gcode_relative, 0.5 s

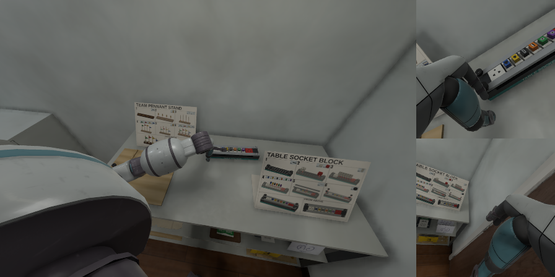R 150 -500 588, 0 0 -100, 100 0 0, 119, tips 21 -14 152, 30 130 154, 6 130 154. L 559 340 75, -2 0 -100, -86 -50 2, 15, tips 22 -33 153, 23 -80 154, 9 -55 79. Base. Head 34 44. Camera 124 45 730, 59 40 -70, 56 -83 0

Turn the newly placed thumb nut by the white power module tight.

T2 G91 G1 X31.1 Y13.2 Z-0.2 A0.0 B0.0 C0.0 S15.2
T2 M100 (thumb) -0.9 -0.2 0.0
T2 M100 (index) -0.1 -2.4 0.6
T2 M100 (middle) 0.0 2.0 10.0
